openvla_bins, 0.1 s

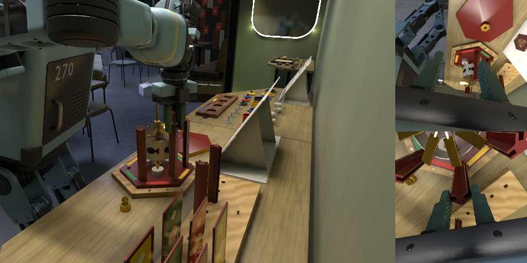R -63 -13 762, -4 93 36, 79 -19 58, 28. L -71 -295 1132, -20 98 -3, 91 18 -37, 50. Base. Camera 468, 4 -93 -37

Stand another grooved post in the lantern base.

128 130 129 128 128 128 1 128 128 128 128 128 128 117 128 128 128
